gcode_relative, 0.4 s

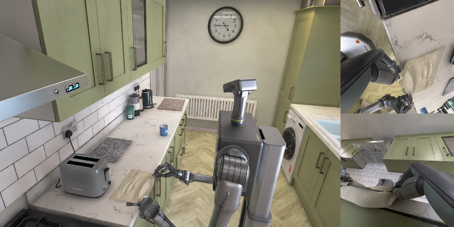R 498 -111 924, 76 64 -11, 17 -3 98, 0, tips 18 51 148, 26 58 149, 7 62 151, -14 55 143, -33 60 130. L 504 135 941, 33 -93 -14, -4 -16 99, 0, tips 16 -58 146, 26 -63 150, 3 -56 148, -15 -57 145, -33 -60 130. Camera 172 999 1828, 20 -91 -37, -97 -22 2

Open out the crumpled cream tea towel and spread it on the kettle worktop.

T1 G91 G1 X-15.0 Y-6.5 Z2.9
